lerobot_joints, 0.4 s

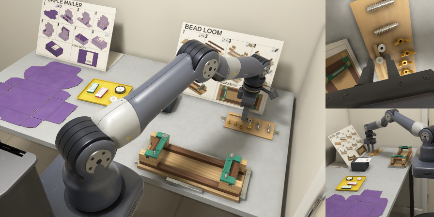R joints 28 78 30 0 73 61, 641 -315 26, -1 0 -100, -100 -1 1, 28. Torso joints 539. Base. Camera -317 -341 789, 72 28 -64, 38 -92 2
{"j1.pos": 28.5, "j2.pos": 77.9, "j3.pos": 29.5, "j4.pos": 0.0, "j5.pos": 72.9, "j6.pos": 61.1, "grip.pos": 25, "t1.pos": 538.6, "forward.pos": 0.0, "left.pos": 0.0, "turn_left.pos": 0.0}

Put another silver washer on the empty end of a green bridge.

{"j1.pos": 28.5, "j2.pos": 78.3, "j3.pos": 29.3, "j4.pos": 0.0, "j5.pos": 72.8, "j6.pos": 61.1, "grip.pos": 0, "t1.pos": 538.6, "forward.pos": 0.0, "left.pos": 0.1, "turn_left.pos": 0.0}
